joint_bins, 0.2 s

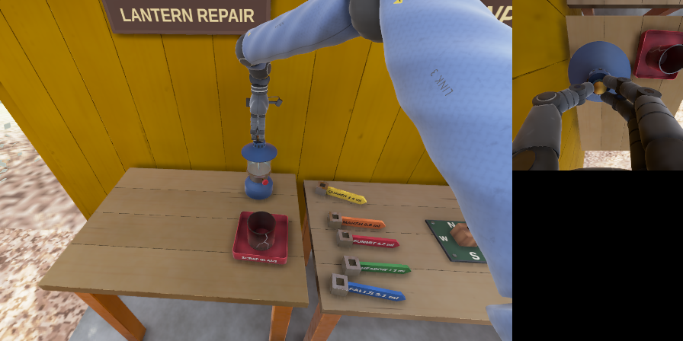R joints 115 -5 -138 59 -56 45 -20, 975 63 314, 0 0 -100, -100 4 0, 12, tips 0 -18 175, 15 18 177, -15 16 177. Torso joints 733. Camera 145 5 800, 77 7 -63, 8 -100 0

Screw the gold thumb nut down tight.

118 133 153 118 95 110 157 1 128 128 128 128 127 128 128 127 128 128
